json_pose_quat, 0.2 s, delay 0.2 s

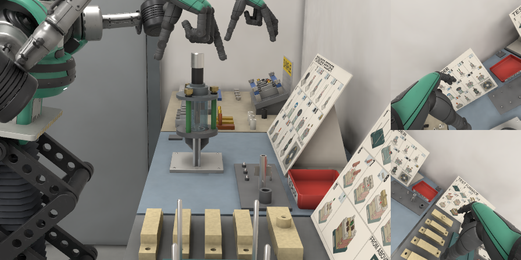R 445 -397 352, 0 0 -100, 100 0 0, 71, tips 15 -12 123, 16 105 124, 6 44 75, -10 40 66, -22 38 62. L 595 44 343, 0 0 -100, -100 0 0, 96, tips 15 12 123, 23 -105 124, 6 -106 125, -10 -40 66, -21 -39 60. Base. Camera 455 -1383 475, 0 97 -26, 100 0 1
{"right": {"position": [0.445, -0.397, 0.352], "rotation": [0.000, -0.707, -0.707, 0.000], "gripper": 0.071, "thumb": [0.015, -0.012, 0.123], "index": [0.016, 0.105, 0.124], "middle": [0.006, 0.044, 0.075], "ring": [-0.010, 0.040, 0.066], "little": [-0.022, 0.038, 0.062]}, "left": {"position": [0.595, 0.044, 0.343], "rotation": [0.001, 0.708, -0.707, 0.000], "gripper": 0.096, "thumb": [0.015, 0.012, 0.123], "index": [0.023, -0.105, 0.124], "middle": [0.006, -0.106, 0.125], "ring": [-0.010, -0.040, 0.066], "little": [-0.021, -0.039, 0.060]}, "base": [0.000, 0.000, 0.000]}

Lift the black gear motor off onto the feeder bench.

{"right": {"gripper": 0.044, "thumb": [0.015, 0.007, 0.119], "index": [0.016, 0.084, 0.116], "middle": [0.006, 0.044, 0.074], "ring": [-0.011, 0.040, 0.066], "little": [-0.021, 0.039, 0.060]}, "left": {"position": [0.550, 0.037, 0.341], "gripper": 0.068, "thumb": [0.015, -0.006, 0.124], "index": [0.024, -0.084, 0.126], "middle": [0.006, -0.087, 0.125]}}
